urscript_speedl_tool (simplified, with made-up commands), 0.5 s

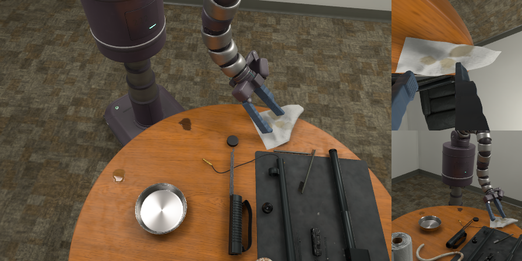R 303 836 577, 71 57 -41, 53 -6 84, 76. Camera 873, 1 86 52, 100 -1 0

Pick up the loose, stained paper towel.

speedl(in_tool([0.016, -0.002, 0.013, 0.00, 0.00, 0.00]), a=5)
rq_move(88)
